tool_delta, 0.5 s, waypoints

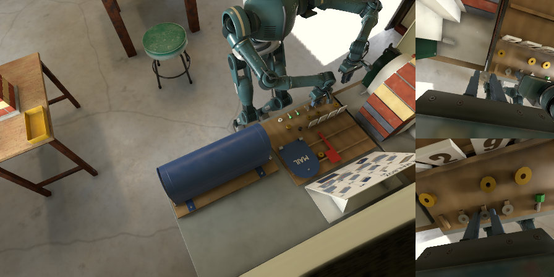R 507 1243 879, -2 100 3, -91 -1 -41, 23. L 644 1124 937, 7 99 -9, -90 3 -43, 23. Base. Camera 2023, -8 87 48, 100 9 0

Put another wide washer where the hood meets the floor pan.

R483637422499505444497 L517690544503522481497 B500500500
